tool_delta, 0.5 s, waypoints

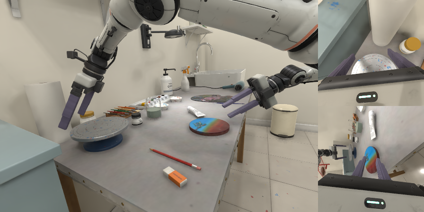R 267 203 604, -88 47 5, 47 88 -2, 39. L -313 156 516, -54 84 -4, -8 -1 100, 128. Camera 261, -2 26 97, 100 8 0

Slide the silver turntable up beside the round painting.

R500500500 L507498518501500500500
